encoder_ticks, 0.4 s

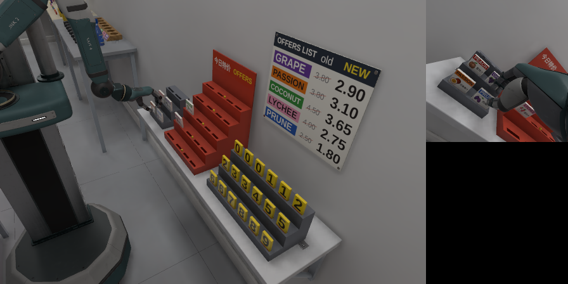R joints -90 43 133 -58 0, 45 511 98, 0 42 -91, 0 91 42, 20, tips 15 29 124, 24 65 125, 6 65 126. Torso joints 665. Base. Camera 1057 178 688, -68 43 -60, 52 86 2
1024,2538,3560,1389,2049,20,15,29,124,24,65,125,6,65,126,665,0,0,2048

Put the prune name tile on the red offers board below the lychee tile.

1023,2608,3494,1385,2049,21,15,29,124,24,65,125,6,64,126,665,0,0,2048
